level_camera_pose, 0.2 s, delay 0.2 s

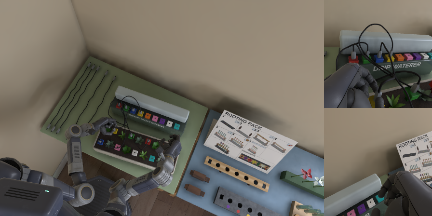R 121 1176 295, -32 67 67, 90 0 43, 12, tips 18 28 106, 17 66 107, 6 43 74, -10 40 66, -21 39 60. L -151 1340 374, 69 69 -23, -33 1 -94, 2, tips 18 -34 107, 18 -58 108, 6 -45 63, -10 -43 56, -22 -42 51. Base. Camera 1477, 8 93 36, 100 -8 0
R530794324468567567590500543012t500500500i500500500m500500500r500500500l500500500 L462835343569569477467501406002t500500500i500500500m500500500r500500500l500500500 B500500500

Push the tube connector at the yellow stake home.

Rt500499500l500500499 L462833343568569476466501406009t500504500i500496500m500501500l501501500
